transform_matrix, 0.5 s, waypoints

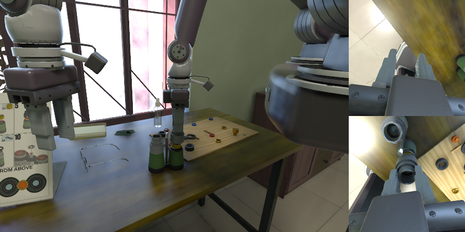R 392 -39 148, -1 0 -100, 56 -83 0, 29. L 466 293 226, 0 0 -100, 25 -97 0, 36. Base. Camera 133 481 382, 44 -84 -33, -88 -47 3
right matrix: 0.827 0.561 -0.005 0.392 0.561 -0.827 -0.004 -0.039 -0.007 0.001 -1.000 0.148; gripper: 0.029
left matrix: 0.967 0.255 -0.001 0.466 0.255 -0.967 -0.005 0.293 -0.003 0.004 -1.000 0.226; gripper: 0.036
base: 0.000 0.000 0.000

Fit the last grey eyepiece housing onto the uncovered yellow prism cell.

right matrix: 0.828 0.561 -0.005 0.392 0.561 -0.828 0.000 -0.038 -0.004 -0.003 -1.000 0.141; gripper: 0.000
left matrix: 0.967 0.253 -0.002 0.466 0.253 -0.967 -0.004 0.293 -0.003 0.003 -1.000 0.226
